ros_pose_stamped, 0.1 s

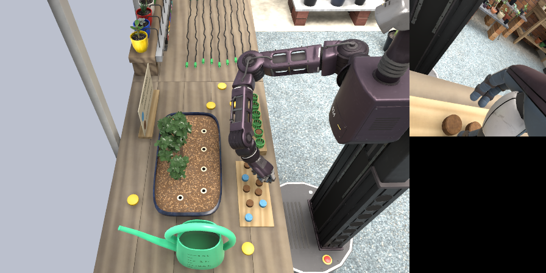R 325 48 71, 0 0 -100, -86 51 0, 40, tips 12 13 105, 20 65 106, 5 65 105, -8 34 55, -18 33 50. Base. Camera 537 601 1060, -1 -60 -80, -100 2 -1
pose: {position: {x: 0.3247, y: 0.0483, z: 0.0707}, orientation: {x: -0.495, y: 0.869, z: 0.001, w: 0.002}}
gripper: {position: 0.0396}
thumb: {thumb_x: 0.0123, thumb_y: 0.0131, thumb_z: 0.1047}
index: {index_x: 0.0203, index_y: 0.0652, index_z: 0.1058}
middle: {middle_x: 0.0054, middle_y: 0.0654, middle_z: 0.1052}
ring: {ring_x: -0.0081, ring_y: 0.0342, ring_z: 0.0551}
little: {little_x: -0.0181, little_y: 0.0333, little_z: 0.0496}
base: {forward: 0.0000, left: 0.0000, turn_left: 0.000}

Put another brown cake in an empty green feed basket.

pose: {position: {x: 0.3245, y: 0.0485, z: 0.0655}, orientation: {x: -0.495, y: 0.869, z: 0.001, w: 0.002}}
gripper: {position: 0.0400}
thumb: {thumb_x: 0.0124, thumb_y: 0.0132, thumb_z: 0.1047}
index: {index_x: 0.0203, index_y: 0.0650, index_z: 0.1058}
middle: {middle_x: 0.0053, middle_y: 0.0650, middle_z: 0.1051}
ring: {ring_x: -0.0081, ring_y: 0.0342, ring_z: 0.0547}
little: {little_x: -0.0180, little_y: 0.0333, little_z: 0.0497}
